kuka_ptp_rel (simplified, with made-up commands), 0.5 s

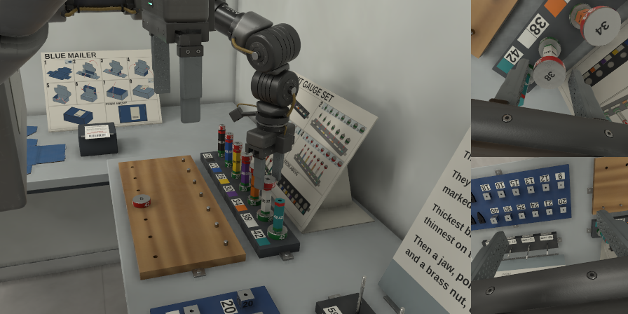R joints 133 27 -89 142 -68 39 -146, 312 -155 386, 0 0 -100, 0 100 0, 110. L joints 93 6 -114 72 -68 10 92, 587 96 103, 0 0 -100, 91 41 0, 50. Torso joints 843. Base. Camera 172 -652 540, 37 83 -41, 92 -40 3

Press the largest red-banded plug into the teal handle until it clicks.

R: PTP_REL {A1 -0.18, A2 -0.06, A3 -0.17, A4 -0.15, A5 -0.11, A6 -0.19, A7 -0.23}
L: PTP_REL {A1 6.33, A2 10.84, A3 0.13, A4 25.33, A5 0.35, A6 -3.54, A7 12.60}
L: GRIP(58.1)
